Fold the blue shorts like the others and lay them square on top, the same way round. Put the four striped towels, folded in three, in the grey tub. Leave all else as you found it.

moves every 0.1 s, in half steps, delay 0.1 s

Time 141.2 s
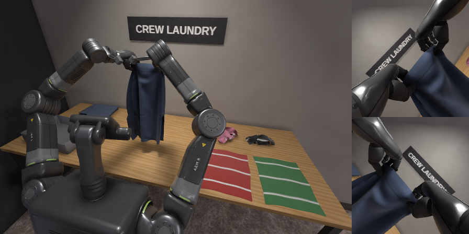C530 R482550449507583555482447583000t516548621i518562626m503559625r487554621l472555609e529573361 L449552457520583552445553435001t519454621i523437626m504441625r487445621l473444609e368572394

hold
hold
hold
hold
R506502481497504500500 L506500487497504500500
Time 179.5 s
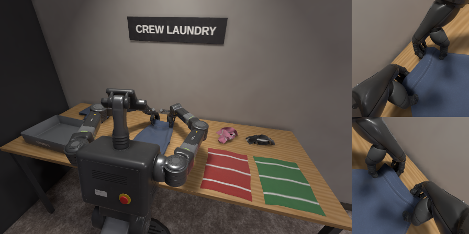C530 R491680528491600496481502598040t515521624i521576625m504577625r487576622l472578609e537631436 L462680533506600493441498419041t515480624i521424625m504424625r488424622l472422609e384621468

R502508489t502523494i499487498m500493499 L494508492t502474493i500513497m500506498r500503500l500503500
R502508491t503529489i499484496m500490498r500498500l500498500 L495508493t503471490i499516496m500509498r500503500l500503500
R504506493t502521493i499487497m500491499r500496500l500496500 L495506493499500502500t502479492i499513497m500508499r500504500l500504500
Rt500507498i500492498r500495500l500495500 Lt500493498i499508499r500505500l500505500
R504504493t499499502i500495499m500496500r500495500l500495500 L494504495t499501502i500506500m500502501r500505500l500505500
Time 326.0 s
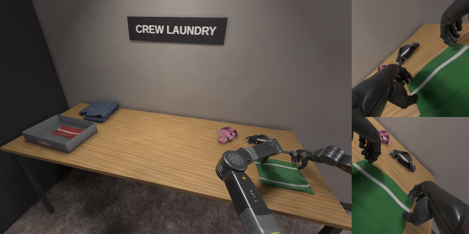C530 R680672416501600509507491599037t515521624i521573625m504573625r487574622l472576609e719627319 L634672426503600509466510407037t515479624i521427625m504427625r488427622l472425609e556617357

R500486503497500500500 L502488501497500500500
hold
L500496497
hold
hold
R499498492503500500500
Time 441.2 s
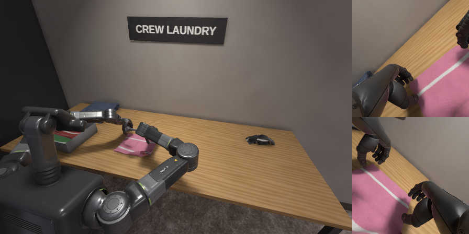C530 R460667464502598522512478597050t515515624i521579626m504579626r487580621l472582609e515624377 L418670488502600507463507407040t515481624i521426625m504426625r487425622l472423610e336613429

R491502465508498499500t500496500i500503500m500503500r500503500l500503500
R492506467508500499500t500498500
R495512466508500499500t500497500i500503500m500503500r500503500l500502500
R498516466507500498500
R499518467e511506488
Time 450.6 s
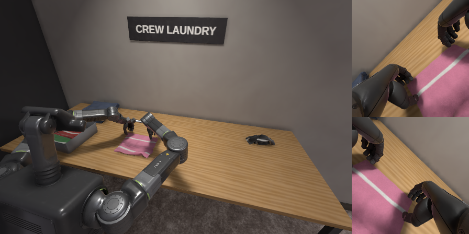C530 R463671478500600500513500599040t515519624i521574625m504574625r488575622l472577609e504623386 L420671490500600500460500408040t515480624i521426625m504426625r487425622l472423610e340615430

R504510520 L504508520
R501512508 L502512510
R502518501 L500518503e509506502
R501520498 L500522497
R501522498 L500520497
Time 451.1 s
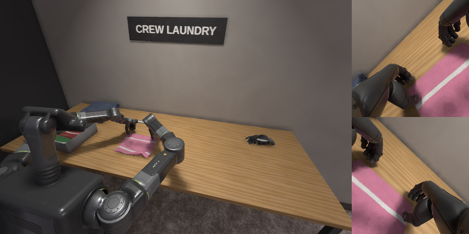C530 R464675483500600502513498599040t515519624i521574625m504574625r488575622l472577609e501626388 L421675496501600501460501408040t515480624i521426625m504426625r487425622l472423610e343618431

R500520497 L500520497
R500520497 L500520497
R500512497 L500512497
R500506497
Lt500501500
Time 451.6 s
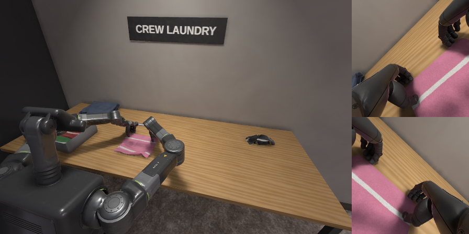C530 R465680483500600502513498599040t515519624i521574625m504574625r488575622l472577609e501628389 L421680495501600502460502408040t515480624i521426625m504426625r487425622l472423610e343620431

hold
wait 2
Rt501501501i500499500m500499500r500498500l500498500 Lt500499500i500501500m500501500r500501500l500501500
Rt501503500r500494500l500494500 L498504496t501496500i500503500r500506500l500506500
R500506494t500501500m500498500r500498500l500499500 L497504495t501491499i499505499m500503499
R499506492t501504500i500499500m500499500r500496500l500496500 L497504495t502483497i499509498m500505499r500505500l500505500
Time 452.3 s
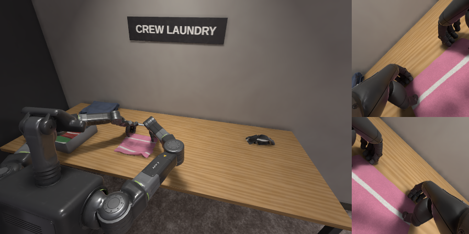C530 R465680483500600502513499599039t515520624i521574625m504574625r488573622l472575609e501628389 L421680495501600501460501408038t514480624i521427625m504426625r487427622l472425610e343620431

Rt501514498i500493499m500496499 L497504495t503475493i499513497m501508498r500503500l500503500
R500506494t503526493i500486497m500493498r500497500 Lt502477492i500512497m501508498r500503500l500503500
R501506493t504533488i499482495m500490497r500497500l500497500 L497500495t501486495i500509498m500507499r500504500l500504500
R499502492t503525490i499485496m500491498r500496500l500496500 L497498492t500496500r500505500l500505500
R498500490t501511496m500493499r500494500l500494500 L497498492t500499501i500504500r500505500
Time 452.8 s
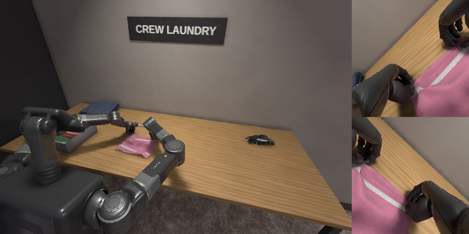C530 R465681482500600502513498599004t517544618i521561622m504566623r488568622l472570609e502629388 L420681494501600501460502408002t517455618i521440623m504436623r487434622l472432610e342620431

R499500492t500505499i500492499l500495500 L497498492m500503500r500505500l500504500
R499500492m500495499r500495500l500495500 Li500505499l500504500
R499500492t500504499i500491498m500495499r500496500l500496500 L497500495t500499500i500505499r500503500
R499502492t500504499m500495499r500496500l500496500 L497500495t500496500i500506499m500503500l500503500
R499502492m500495499 L497500492t501494498i500508498m500503500r500502500
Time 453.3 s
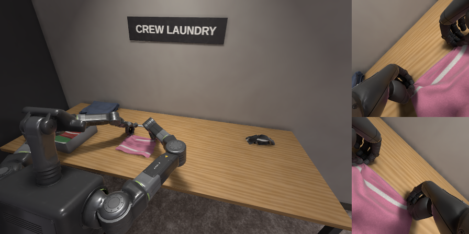C530 R464681480500600502513498599000t517548618i521559624m504562624r488560622l472563609e503628387 L420681493501600502460502408000t516455619i521441624m504440623r487441622l472439610e341620431

R499502492t500508497i500490497m500494498r500498500l500498500 Lt501489496i499510497m500504499
R501502493t501510496i500489496m501493498r500498500l500498500 L498500493t501487495i499512496m500505499r500503500l501502500
R501502493t501514494i499487496m501492498 L498500493t502484493i499514495m500506498
R499502492t501516492i499486495m501491497r500498500l501498500 L495502493t502482491i499516494m501506498l500503500
R499502492t501517491m500491496r500498500l501498500 L495502493t502483492m501506498r500502500
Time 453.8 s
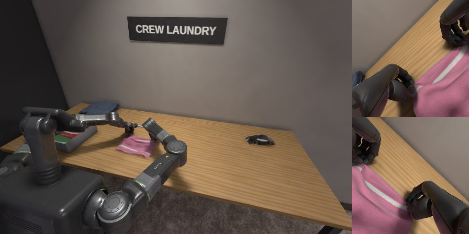C530 R464680479500600502513498599000t517548619i521557624m504560625r488557622l472559609e504628387 L419680492501600502460502408000t516454620i521441625m504443624r487444622l473442610e340619431

Rt501516492m500490496r500497500l500497500 Lt502485493i499516495l500502500
Rt501513494i499488495m500491497 Lt502487494i500515495m500504499r500502500
R501504496t501516492i499486494 Lt502483492i500517494m500505498l500502500
Rt502519490i499485494m501490496r500499500 Lt503479489i500519493m500507498r500502500
R501504496t502520490i499485494m501489496l500499500 L498502496t503478488i499520492m500507497
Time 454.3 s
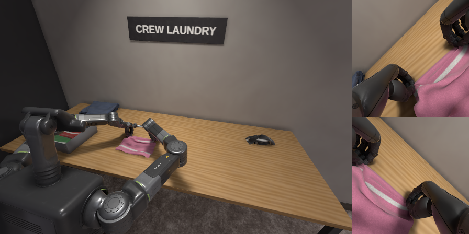C530 R464680479500600502513498599000t517548620i521556624m504559625r488553622l472555609e504628386 L419680491501600502460502409000t517454621i521441625m504445624r487447622l472445610e339619431

Rt502520489r500499500 Lt502477488l500501499
Rt502521489i500484493r500499500 Li497520492m501507497r500502500l500502500
Ri500483493m500489495r500499500l501499500 L498502499
Lt503478488i500521491
R503504497t503522488m501488495r500499500l500499500 Lt503478488i503522491
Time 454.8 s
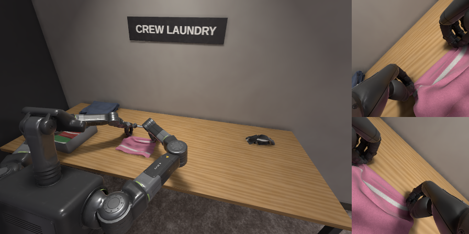C530 R464680478499600502513498599000t516548620i520556625m503558626r488552622l472554610e504628386 L419680491501600502460502409000t517452620i516442626m504447624r487449622l472447610e339619431

Rl500499500 Lr500501500l500501500
Ri502482492r500499500 Lm500507497
R503504497 Lt500479488m500507496
Rr500499500l500499500 Li495518492
Rm500489495 Lm500507496l501501499
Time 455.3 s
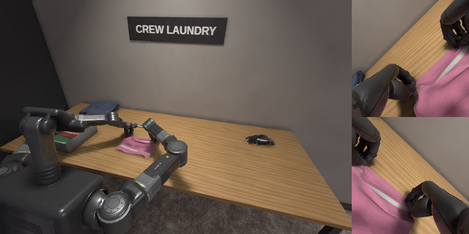C530 R464680478500600502513498599000t517550620i524554625m504557626r488551622l473553610e505628386 L419680491501600502460502409000t519450620i525445625m505448624r487450622l472448610e339619431

Ri495484493r500499500 Lr500501500
Rt502520489 Li492516493m500508496l500501500
Rm501489495
R503502497r500499500l500499500 L498502499
R502498494i497482492 L498498496t501478488
R501492493501502498500t503520488 L497492495502500501500
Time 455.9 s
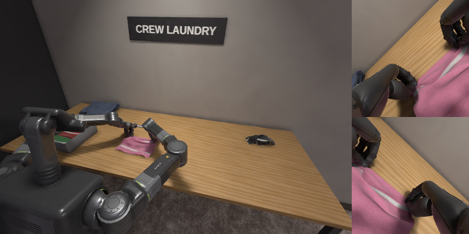C530 R464680478500600502513498599000t516551620i523555625m503557626r488550622l472552610e505628386 L419680491501600502460502409000t519450620i528448625m504448624r487451622l472450609e339619431

R499484492m502488494 L495484493503500500500
R498476490503500500500i494486493m502489495r500499500 L497476492
R496468489503500500500t503510494i496492496l500499500 L499466489504500498500t502484490r500501500l500501500
R498464487504500498500 L498462487504500498500e491480495
R498464487504500498500 L496464486504500498500t502488492e491478495
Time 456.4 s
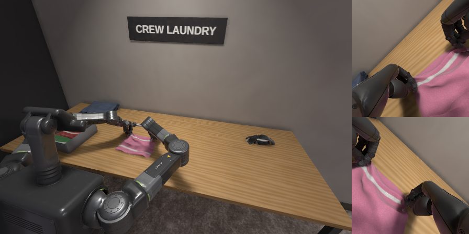C530 R464675477500600504514496599000t516560616i524546622m504549623r488549622l472551610e506626385 L418675489502600504460504409000t517441617i526453623m504450623r487452622l472450609e337617430

R498464487506500500500t503511494i496492496 L496466489504500498500
R496464489506500500500 L496466489504500498500
R496466489t503509495r500502500l500502500 L498466490504500498500
R498472490503500500500t502502499i499495497m500497499 L498470490504500498500
R498476493504500501500t501494504i500499499m500500501 L498476490
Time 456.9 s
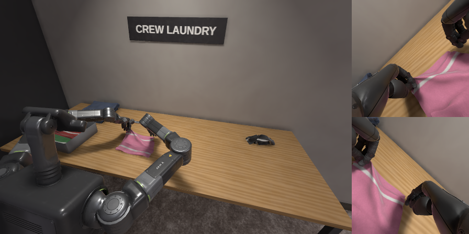C530 R463666474501600508514492599000t515560616i522548623m504550623r488549622l472551609e508622383 L418667487503600508460508409000t517441617i526453623m504450623r487452622l472451609e334612429

R498482493t500486507i500504500m500502501l500501500 L498480493503500500500
R498488496503500500500t499483508i500506502m500503502 L498486496
R500492497501500498500t498483507i500504502m500502501 L500494497
Ri501504502
Rt498484506i501503502m499501501
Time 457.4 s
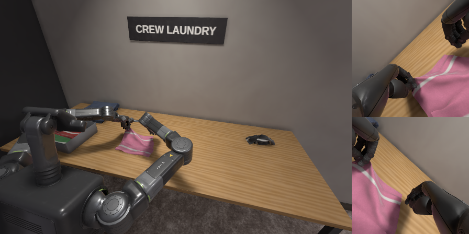C530 R463663473501599511514489598000t514559618i523550623m504550625r488551622l472553609e509620382 L417663486504600509460510409000t517441617i526453623m504450623r487452622l472451609e332611428

Rt497484505 L500498497501500498500
Ri501503502
Ri502503502
Rt497486505i502503502
hold
R500498500500498500500t496486504i502503501
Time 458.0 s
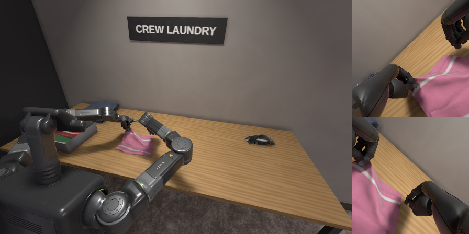C530 R463663473501599510514489598000t514556617i524550625m503549624r488551622l472553609e509620382 L417663486504599510460511409000t517441617i526453623m504450623r487452622l472451609e332611428

Rt496484505i502505502m499504502r500502500l500502500
R499500502500496500500t496482505i502506502m499506502r500504500l500504500
R497500503500496500500t496477505i502511502m499510502r500507500l500506500
R498502506499494502500t496485503i500505500m500506501r500505500
R496504507497494500500t499489501i498508500m501509500r500507500l500508500
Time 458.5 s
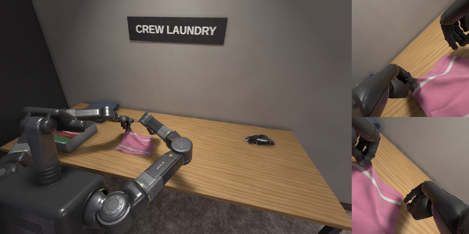C530 R463664474501599510511490599000t512540622i527556627m502554626r488554622l472556609e509621382 L417663486504599510460511409000t517441617i526453623m504450623r487452622l472451609e332611428

R495506509497494500500t501497501i497503500m501504500l500505500
R494506510497494500500t502494501i498506500m501507500r500507500l500507500
R495506512497492500500t502498501i498502499m501503499r500504500l500504500
R495508512497492500500t502495500i499505499m500506499r500506500l500506500
R492510515497492500500t502499501i498502500m500502500r500502500l500502500
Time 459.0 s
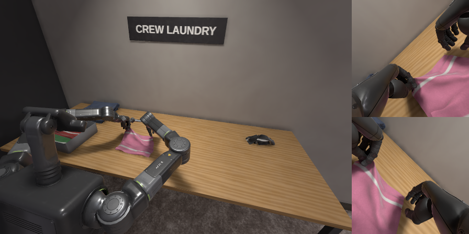C530 R461665477500600507505492600020t512529623i524564626m504563626r488564622l472566609e507622384 L417663486504599510460511409000t517441617i526453623m504450623r487452622l472451609e332611428

R489516519497492500500t501495501i499506500m500506500r500506500l500506500
R487520521496490499500t501497501i499503500m500503500r500503500l500503500
R486522519496492499500t501495500i499505500m500505500r500505500l500505500
R487518518497492500500t501499500i499501500m500501500r500501500l500501500
R488514514497494500500t501497500i499503500m500503500r500503500l500503500
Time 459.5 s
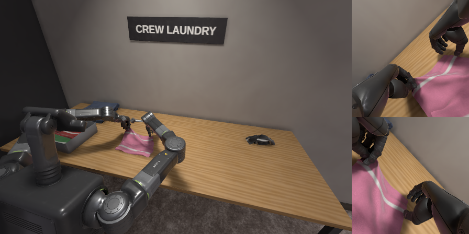C530 R459670482500600504498496600031t514524624i522570626m504569625r488570622l472572610e501624388 L417663486504599510460511409000t517441617i526453623m504450623r487452622l472451609e332611428

R492512509497496500500
R496516505r500502500
R500520500
R500522497
R500524497
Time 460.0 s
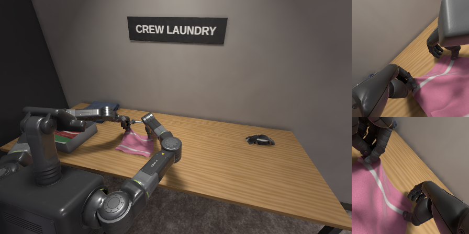C530 R457675485500600501494499600037t515521624i521573626m504572626r488573622l472575610e498627391 L417663486504599510460511409000t517441617i526453623m504450623r487452622l472451609e332611428

R500524497
R500522497
R500512497
hold
hold
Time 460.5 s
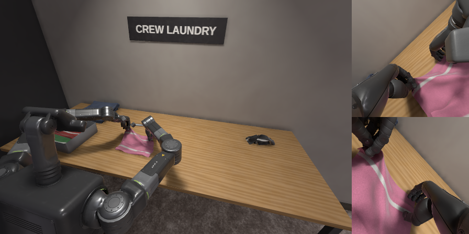C530 R457680485500600502494498600037t514521624i521573626m504572625r488573622l472575610e498629391 L417663486504599510460511409000t517441617i526453623m504450623r487452622l472451609e332611428

Ri500500499
Rt501502500i500498499m500498499r500498500l500499500
R501506496t501504499i500496499r500493500l500493500
R502506494t501510498i500493499m501497499
R501506493t502519496i500490498m501496499
R501504493t503527492i500486497m500493499
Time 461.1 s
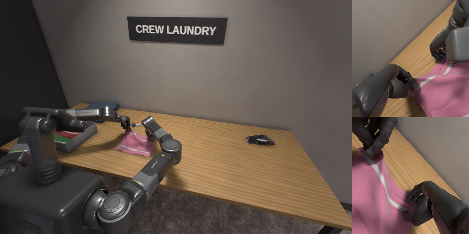C530 R457680484500600501494499600031t515524623i521569625m504570625r488568622l472569610e498630390 L417663486504599510460511409000t517441617i526453623m504450623r487452622l472451609e332611428

R501502493t503526490i500486496m500492498r500498500l501498500
R501500490t502517493i500489497m500493499r500496500l501497500
R501500490t501509497m500495499r500495500l500495500
R502500491t501507498i499491498m500496500r500495500l500495500
R502500491r500496500
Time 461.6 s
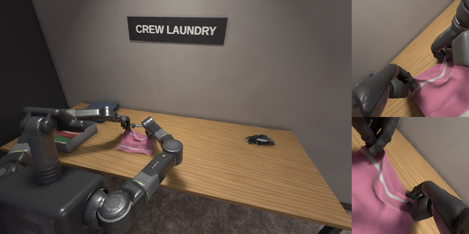C530 R457681483500600502494498600000t517546618i521560623m504562623r488563622l473565610e500630390 L417663486504599510460511409000t517441617i526453623m504450623r487452622l472451609e332611428

R502500491t500508497i499490497m500495499r500497500l500497500
R502502491t501508497i500490497r500497500l500497500
R501502493t501511496i500488497m500495499
R501502493t502515494i500486495m501494498
R501502490t502517492i499484494m501493497r500499500l500499500
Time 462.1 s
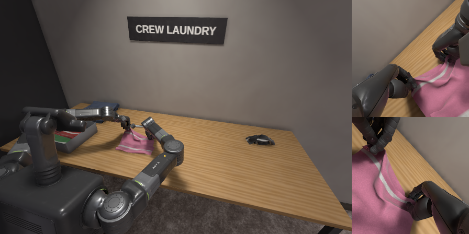C530 R457681482500600502494498600000t517545619i521559624m504560624r488557622l472559610e501629389 L417663486504599510460511409000t517441617i526453623m504450623r487452622l472451609e332611428

R501502490t502519491i499483493m500491497r500498500l500498500
hold
R502502494
Rt502519490i498481493r500498500l500498500
Rt502520490m501491497
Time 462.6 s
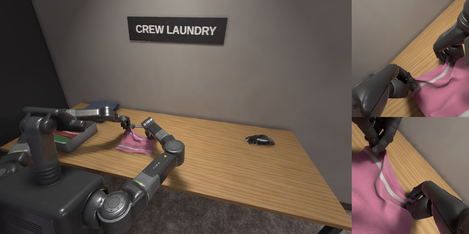C530 R457680481500600502494498600000t517546620i522560625m503559625r488555622l472557610e501629388 L417663486504599510460511409000t517441617i526453623m504450623r487452622l472451609e332611428

R501502496i499480493
Rt502521489i500479492m501491496r500499500
Rt502522489m501491496r500499500l500499500
Rr500498500l500498500
Rm501491496
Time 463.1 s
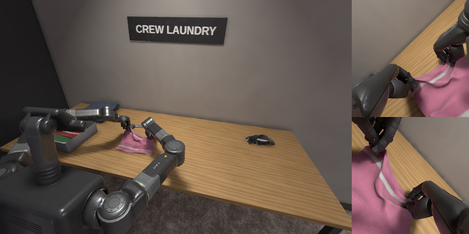C530 R457680481500600502494498600000t518546620i522560626m504557625r488553622l472555610e502629388 L417663486504599510460511409000t517441617i526453623m504450623r487452622l472451609e332611428

Ri497478491
Rt501523488m501490496
hold
hold
Ri504477491r500499500l500499500
hold
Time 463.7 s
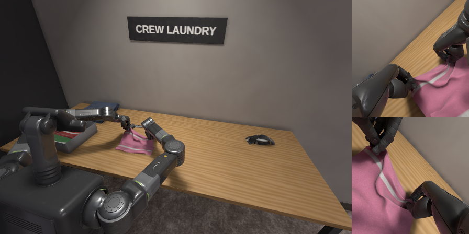C530 R457680481499600502494498600000t517546621i516560626m504556625r488552622l472554610e502629388 L417663486504599510460511409000t517441617i526453623m504450623r487452622l472451609e332611428

hold
Rt499524487
Rr500499500
Rm500498499
Rl500499500
R500500494
R501492493500502500500i495476490
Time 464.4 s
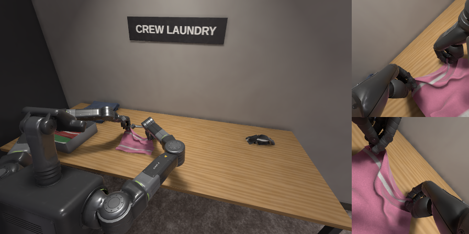C530 R457680481500600502495498600000t522547621i524560626m504548621r488550622l472552610e502629388 L417663486504599510460511409000t517441617i526453623m504450623r487452622l472451609e332611428

R502482491501504498500 L500496497
R505470488503506500500 L500494497
R508458485504508501500m500498499
R509452484506510500500t499522488i492477491 L500494497
R511450481506512500500r500499500 L501492498
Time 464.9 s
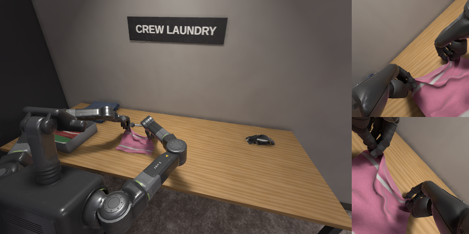C530 R458675479500600504499496600000t521548620i528559626m504549622r488550622l472552610e504626387 L417663486504599510460511409000t517441617i526453623m504450623r487452622l472451609e332611428

R513450479506516500500m500497499l501499500 L501488498
R516448479508516499500t499523487 L501486498501500498500i495508496
R511450481508514499500m501496498r500499500 L501484498m500503499
R509450487508510499500i490478490l500499500 L498480499504500498500t503490494r500497500l500498500
R504448493507504498500 L500472497t503490494i496510495l500497500
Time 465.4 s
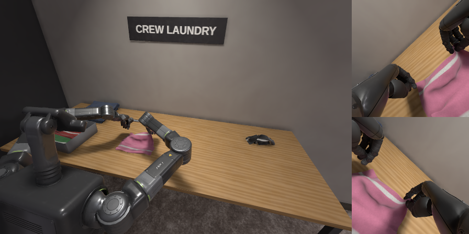C530 R462662474501599511511489599000t520549621i529558627m504549623r488549622l473551610e509620383 L418661486505599510460511409000t516439616i524454623m504453622r487452622l472451609e332610428

R501446496507502498500 L500462497506500500500
R498446496507500498500i488480491m500495498 L500452497507500498500t503494496i497508496m500502499
R500446497508500499500 L497444497508500497500t501501501i498504497m500500501
R500444497507500501500 L497438497508500497500t500509505i499500499m500498501e497474492
R501444496506500500500 L498436496508500497500t499517508i500495500m500495502e499472492
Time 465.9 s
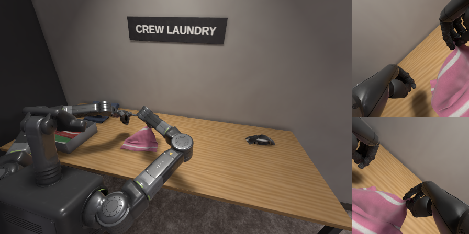C530 R462650474503599517513483598000t520549620i531557626m505550623r488548622l472550610e509615381 L418652486506599515460516410000t514440616i523453623m504453622r487449622l472448609e330606427

R500446497507500498500 L501438496508500497500t499517509e498478493
R498446499508500499500 L500442497507500495500t499517508i501496501e501480493
R500448500507500498500 L500448500505500497500t498517507
R502448504507500498500 L500448506505500497500t498518506i501498502
R502448510506500500500 L503446508507500498500i501498502
